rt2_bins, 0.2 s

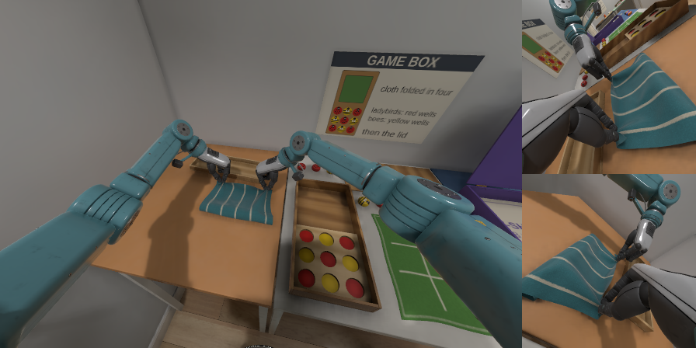R 614 23 37, 0 0 -100, 24 97 0, 0, tips 15 39 125, 17 51 126, 6 45 63. L 637 192 37, -1 0 -100, -23 97 0, 0, tips 12 -38 125, 17 -50 125, 6 -45 63. Base. Head 5 43. Camera 180 7 498, 73 6 -68, 8 -100 0

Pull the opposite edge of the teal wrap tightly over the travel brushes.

0 128 128 121 128 128 128 255 128 128 128 128 128 128 128 128 128 128 128 120 128 128 128 255 128 128 128 128 128 128 128 128 128 128 128 128 128 128
